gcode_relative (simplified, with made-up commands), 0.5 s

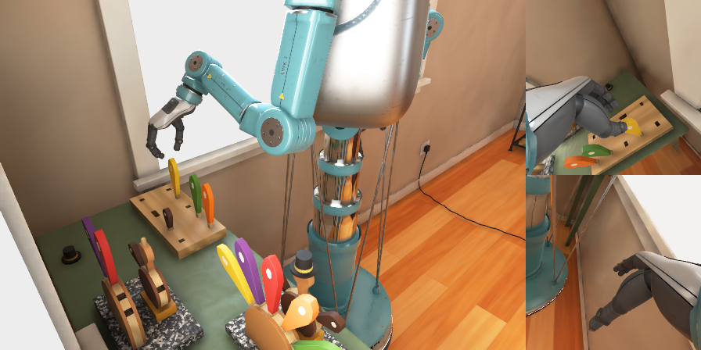R 21 -310 692, 0 0 -100, 96 29 0, 96, tips 15 -12 123, 21 106 124, 4 106 125. L 400 251 926, 12 -7 -99, -51 -86 0, 32, tips 15 -23 124, 21 -70 126, 4 -70 125. Base. Camera -123 963 1336, 30 -81 -50, -94 -34 -2

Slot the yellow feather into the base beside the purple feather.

T2 G91 G1 X-1.2 Y-3.9 Z-13.3 A-0.1 B-0.2 C0.0 S26.2
T2 M100 (thumb) -0.2 -5.5 0.3
T2 M100 (index) 0.0 6.3 0.7
T2 M100 (middle) 0.0 5.1 0.0
